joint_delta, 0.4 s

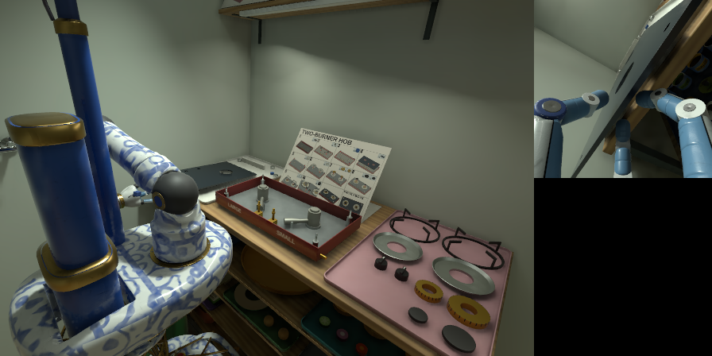R joints -102 65 3 100 -79 98 -15, 201 433 38, 100 1 4, 4 0 -100, 35, tips 0 -26 146, 22 12 145, -21 12 145. Torso joints 477. Base. Camera -228 -590 527, 67 64 -38, 70 -71 4

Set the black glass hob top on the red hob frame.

R542497469522454455512507t500498501i503502501m497502501
